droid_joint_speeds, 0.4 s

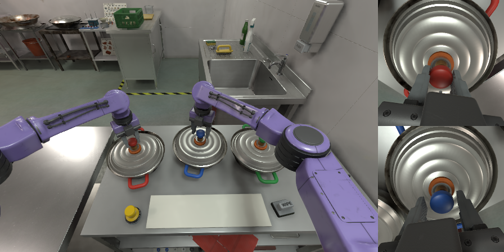R joints 91 11 86 52 -53 -105 -80, 630 -75 154, 0 0 -100, 44 90 0, 54. L joints 101 38 70 78 -50 -95 -81, 593 222 151, 0 0 -100, -55 84 0, 38. Torso joints 762. Base. Camera 131 -3 682, 72 -3 -70, -4 -100 0

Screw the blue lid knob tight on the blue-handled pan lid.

[-0.13, 0.00, 0.27, 0.00, -0.18, -0.16, -1.89, 0.42, -0.21, 0.04, 0.32, 0.00, -0.11, -0.21, -1.94, 1.00, -0.001, 0.000, 0.000, 0.000]
